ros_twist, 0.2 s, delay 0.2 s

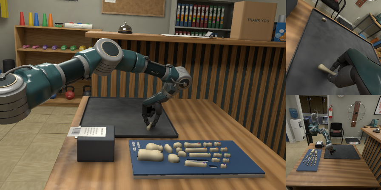R 439 -581 22, 0 0 -100, 37 93 0, 1, tips 15 35 124, 16 58 126, 7 43 74, -10 40 66, -21 40 60. Base. Camera -593 -414 413, 96 -12 -26, -11 -99 6

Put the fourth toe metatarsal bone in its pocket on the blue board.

twist: {linear: {x: 0.000, y: 0.002, z: 0.021}, angular: {x: 0.00, y: 0.00, z: 0.00}}
gripper: {position: 0.000}
thumb: {thumb_x: -0.003, thumb_y: 0.006, thumb_z: 0.003}
index: {index_x: -0.003, index_y: -0.008, index_z: 0.003}
middle: {middle_x: 0.000, middle_y: 0.000, middle_z: 0.000}
ring: {ring_x: 0.000, ring_y: 0.000, ring_z: 0.000}
little: {little_x: 0.000, little_y: 0.000, little_z: 0.000}
cmd_vel: {linear: {x: 0.000, y: 0.000}, angular: {z: 0.00}}
